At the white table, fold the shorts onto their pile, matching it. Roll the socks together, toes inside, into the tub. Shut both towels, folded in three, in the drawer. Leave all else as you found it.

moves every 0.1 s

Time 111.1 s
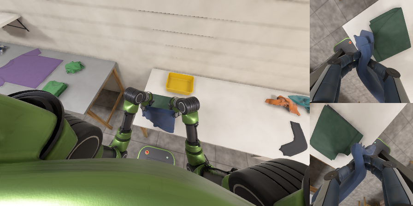C562 R530663316501600500550499413005t500488644i512509645m488511646e555655231 L487664326500600500576500565005t500513643i512493645m488490645e446655248

R506524514500500501500 L506523514
R505523515 L505523515
R505522516 L505523516500500500500
R505521517500500501500 L504522517499500500500
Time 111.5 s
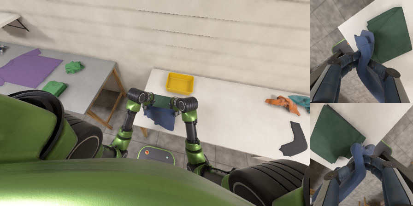C562 R532671321500600499550499413005t500488644i512509645m488511646e555655231 L488672331499600500576501565005t500513643i512493645m488490645e446655249

R505520518 L504520519
R504520519499500501500 L504519520499500500500
R504520520 L505519520499500500500
R505519520499500500500 L505520519
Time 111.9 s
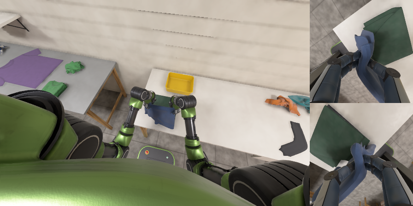C562 R533679328499600498550498413005t500488644i512509645m488511646e554655234 L490679338499600498576502565005t500513643i512493645m488490645e448655253

R505519520499500500500 L505519520499500500500
R505519520499500500500 L504519520499500500500
R505519520499500500500 L504519520499500500500
R505520519499500501500 L504520519499500500500
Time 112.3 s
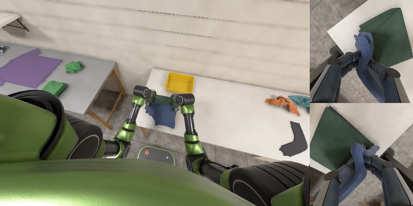C562 R535685335499600496550497413005t500488644i512509645m488511646e554654239 L492685345499600496576503565005t500513643i512493645m488490645e450655258

R505519519499500501500 L505519520499500500500
R505520519 L505519520
R505519520499500500500 L505519520499500500500
R505520520 L504520519
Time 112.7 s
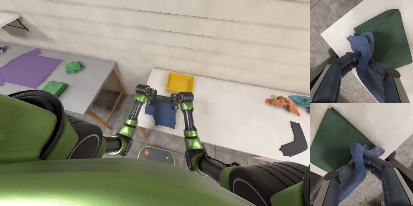C562 R537692342499600494550496413005t500488644i512509645m488511646e554653244 L493692352499600494576505565005t500513643i512493645m488490645e452654263

R505519520499500500500 L504519520499500500500
R505519520 L504519520
R505518520499500501500 L505518521499500500500
R505519520 L505519520
